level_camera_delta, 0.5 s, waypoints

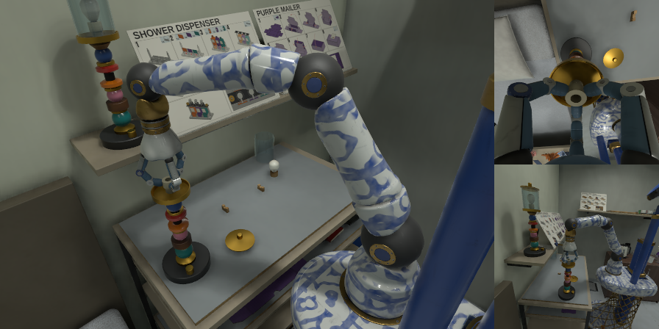R -207 436 606, 0 100 0, 100 0 7, 25, tips 0 -22 132, 17 10 132, -17 10 132. Base. Camera 734, -3 54 84, 100 5 0

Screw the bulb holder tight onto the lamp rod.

R501499500500500500510t500495500i505503500m495503500 B500500500
